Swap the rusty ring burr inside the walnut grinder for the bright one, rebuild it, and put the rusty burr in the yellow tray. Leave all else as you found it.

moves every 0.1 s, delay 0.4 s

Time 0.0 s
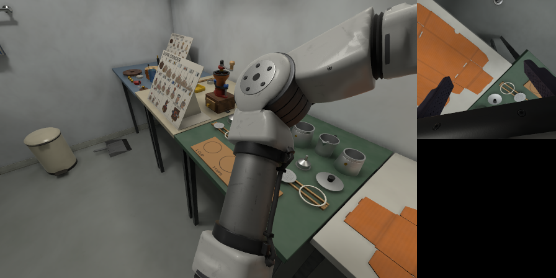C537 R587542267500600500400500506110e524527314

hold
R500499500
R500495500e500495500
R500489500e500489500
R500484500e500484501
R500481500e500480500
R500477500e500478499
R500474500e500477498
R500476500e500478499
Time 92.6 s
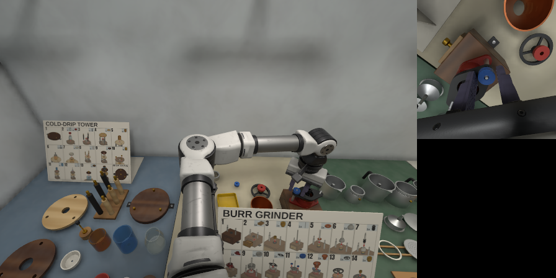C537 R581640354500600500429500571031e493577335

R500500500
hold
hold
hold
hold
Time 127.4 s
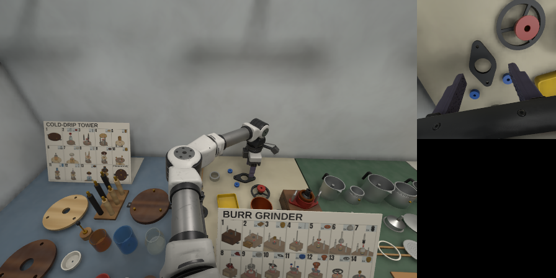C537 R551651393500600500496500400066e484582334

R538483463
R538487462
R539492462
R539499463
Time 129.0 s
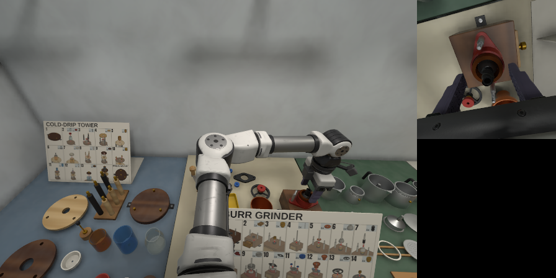C537 R592641354500600500496500400066e504576335

R501505500
hold
hold
R499500500500500500460
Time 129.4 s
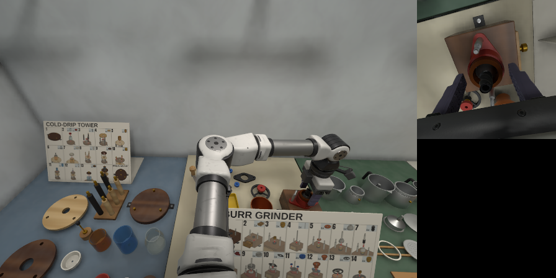C537 R592645353500600500496500400066e504578335

R499500500500500500460
R500500500500500500460
hold
R500500500500500500460
R500500500500500500460
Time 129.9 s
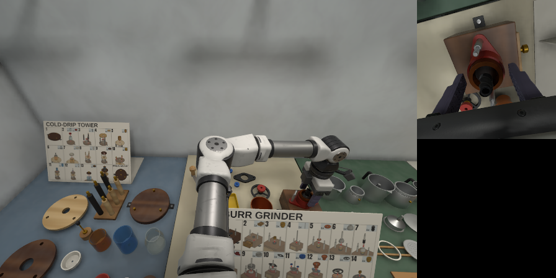C537 R592646353500600500496500400066e504578335

R500500500500500500490
R500500500500500500490
R500500500500500500490
hold
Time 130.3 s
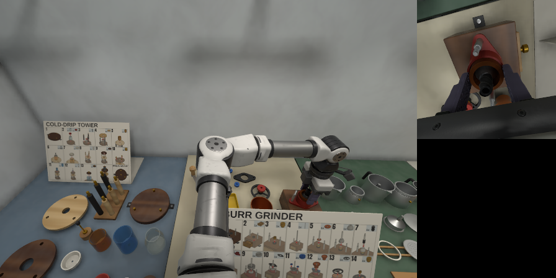C537 R592646353500600500496500400049e504578335

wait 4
R500488500
R500476500
R500467500
R499465499
R496471500500504500500
R490482501500508500500
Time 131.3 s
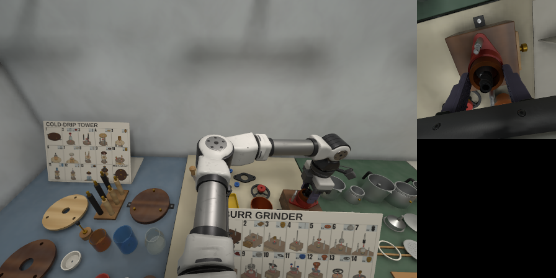C537 R592641353500600500496500400049e504576335

R478493503500509500500
R465501505500510500500
R456508506499510500500
R452513507499510501500e457509495
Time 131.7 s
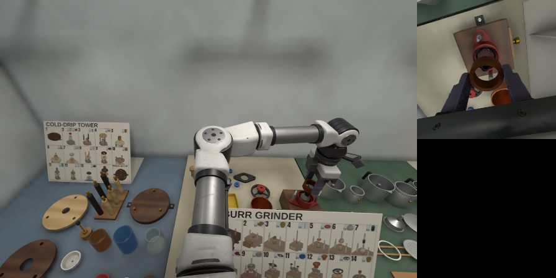C537 R590629353500600500490500400049e502570335

R450516507500510501500e457513493
R451518506500510501500e456512490
R452520506500510500500e459510488
R452521506500510500500
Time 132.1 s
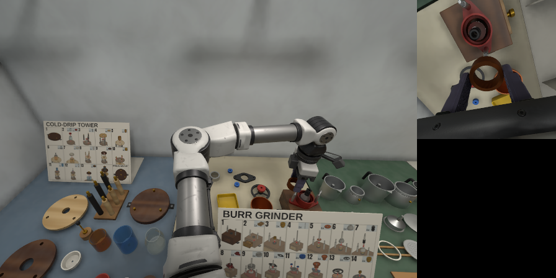C537 R572632355500600500475500403049e485572333

R452522506499510501500
R453523506500510501500
R454524506500510500500
R455526506500510500500
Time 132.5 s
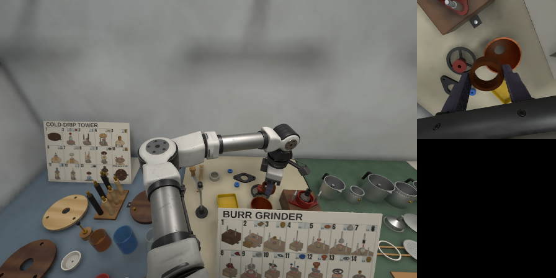C537 R551641358500600500461501408049e466577328

R458526505500510501500
R465526504500510501500
R477522503500508500500
R488516502500507500500
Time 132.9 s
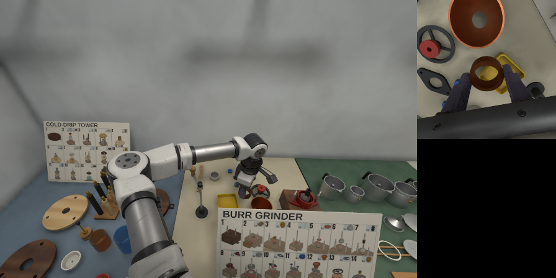C537 R531651360500600500447500415049e451581320

R495508501
hold
hold
hold
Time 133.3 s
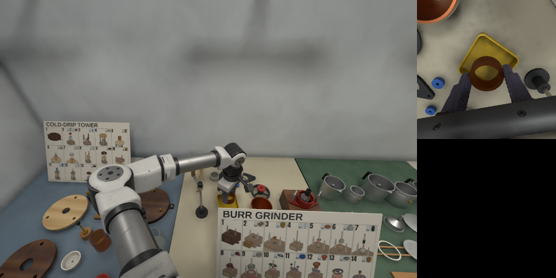C537 R521661362500600500436500423049e445585315

R502510499
R503520498
R502521498
R500516500500500500510
R500508500500500500508
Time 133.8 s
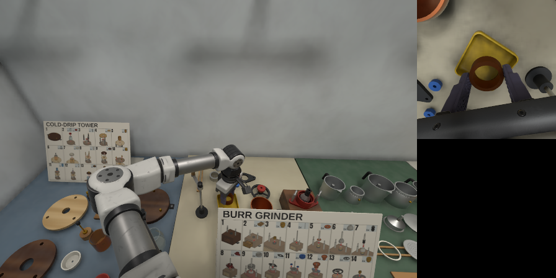C537 R520663362500600500436500423049e445586315

hold
hold
hold
hold
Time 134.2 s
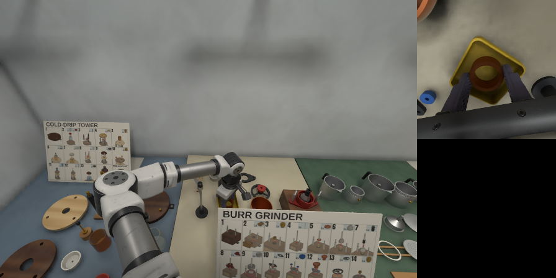C537 R521670361500600500436500423049e446590316

R500500500
hold
hold
R500491500500500500511
R500483501500499500500
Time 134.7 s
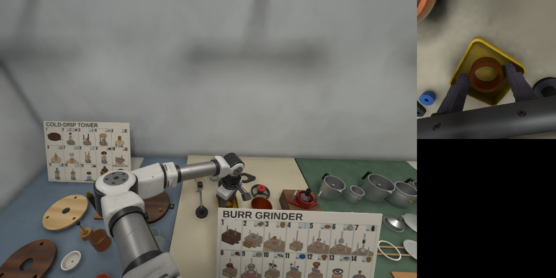C537 R521670361500600500436500423057e446590316

R498485505500494500500
R496491512500489500500e500501500
R492495524500486500500
R488497535500484500500
R486498542500484500500
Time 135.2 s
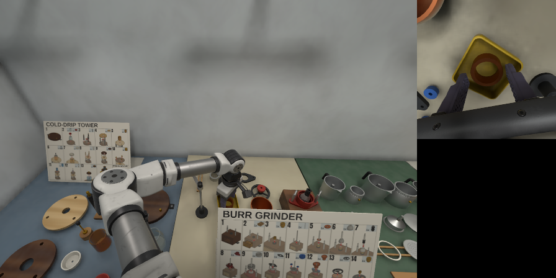C537 R521666362500600500439500421059e446587316

R485498545500485500500
R484499546501485500500
R484500546501485500500
R486502541501485500500
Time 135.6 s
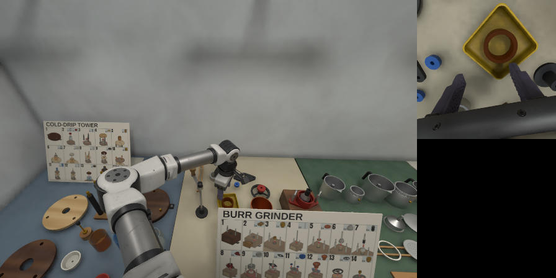C537 R516664376500600500458499409068e449588318

R488503534501485500500
R492504523501486500500
R496504512501489500500
R499503504501494500500
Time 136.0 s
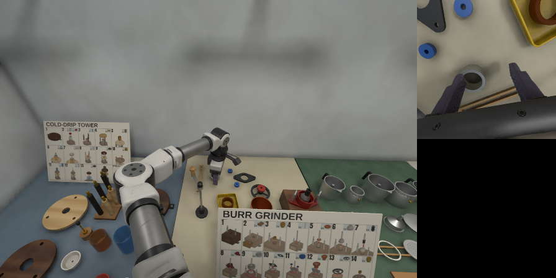C537 R509664395500600499480499402068e458589324

hold
hold
hold
R501506498
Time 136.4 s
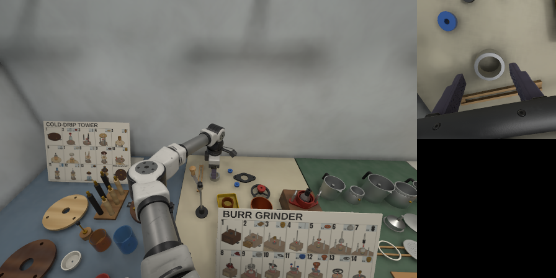C537 R507666401500600500496500400068e462590326

R502512495
R502513495
R501510497
R501506499
hold
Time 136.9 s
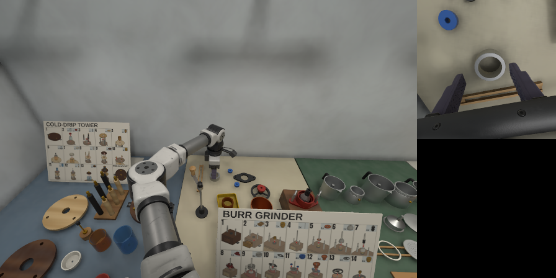C537 R507668401500600500496500400068e461592325

hold
R499500500500500500460
R499500500500500500460
R500500500500500500460
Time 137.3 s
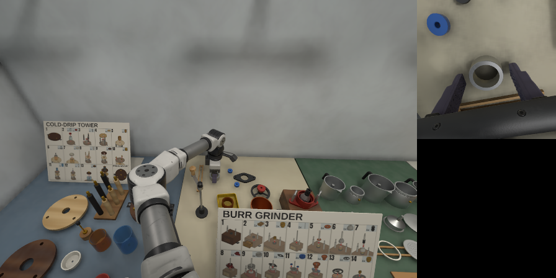C537 R508671400500600500496500400068e462593325

R500500500500500500460
R500500500500500500490
R500500500500500500490
R500500500500500500490
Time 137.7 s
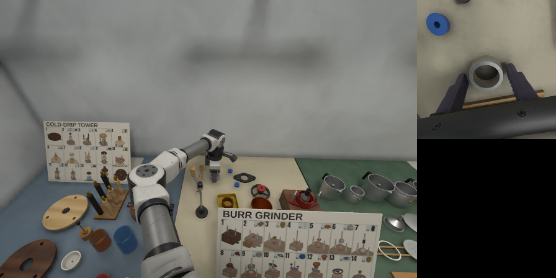C537 R508671400500600500496500400050e461593325

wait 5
R501489500
R503478499
R511470494
R521468488
R531467483
R537470479
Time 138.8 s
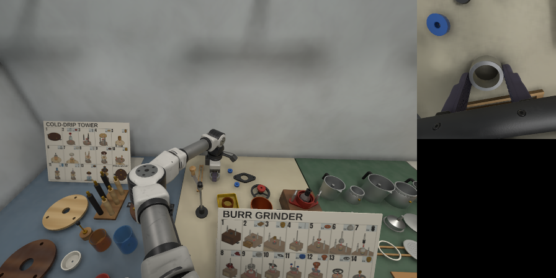C537 R508668400500600500496500400049e461591325

R541472477
R543474476
R544477476e514491506
R544478475e517493507
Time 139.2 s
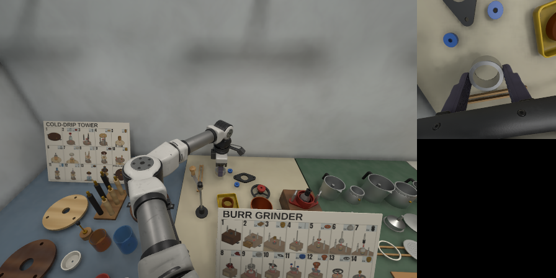C537 R518655394500600501496501400049e461583326

R545479475
R545480475
R545482475
R545483474
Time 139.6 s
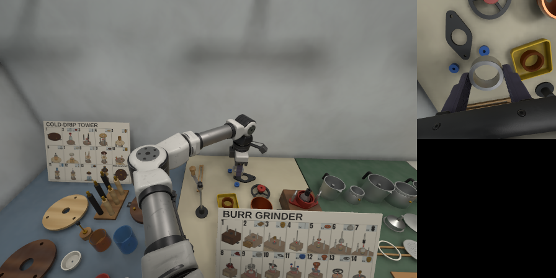C537 R536644384500600500496500400049e467578329

R546484474
R546485474500500499500
R546487474
R546489475
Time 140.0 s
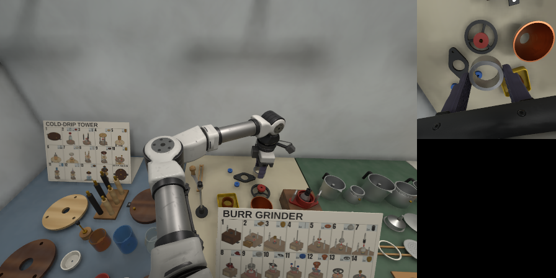C537 R556635373499600500496500400049e478574332

R544493476
R540497478
R529504484
R517511490
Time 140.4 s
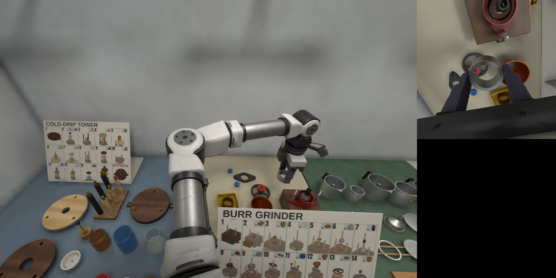C537 R576629362500600500496500400049e493571334

R507520496
R501526499
R500524500
R499517500
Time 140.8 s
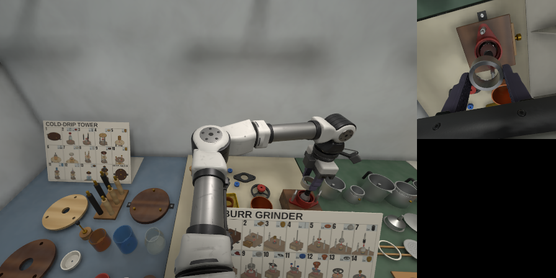C537 R591630354500600500496500400049e504571335

R500508500
R500502500
hold
hold
